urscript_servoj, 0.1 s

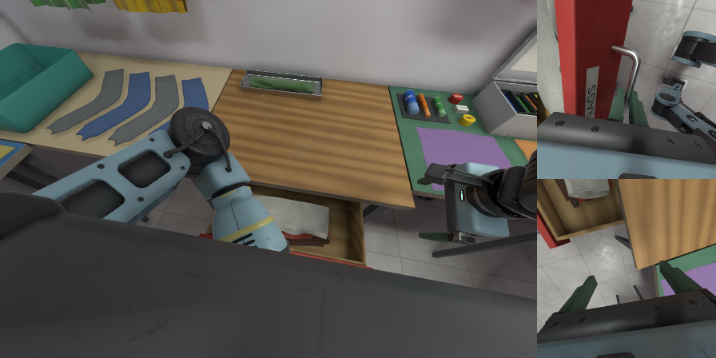R joints 131 74 -105 139 75 -79 -21, 397 -301 868, 24 -1 -97, 97 -3 24, 110. L joints 107 -9 -126 126 48 -88 56, 227 -10 686, 31 0 -95, -95 1 -31, 10. Torso joints 355. Base. Head 10 60. Camera 197 12 1239, 49 9 -87, 17 -98 0
servoj([2.2848, 1.2895, -1.8308, 2.4316, 1.3128, -1.3871, -0.3710]) # right
rq_move(1) # right
servoj([1.8679, -0.1611, -2.2065, 2.2027, 0.8292, -1.5272, 0.9839]) # left
rq_move(232) # left
set_torso([0.355])
set_base([0.000, 0.000, 0.0000])
set_head([0.1742, 1.0475])

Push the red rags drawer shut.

servoj([2.2851, 1.2874, -1.8305, 2.4284, 1.3144, -1.3870, -0.3723]) # right
servoj([1.8555, -0.1333, -2.2052, 2.1814, 0.7621, -1.5792, 0.9476]) # left
rq_move(255) # left
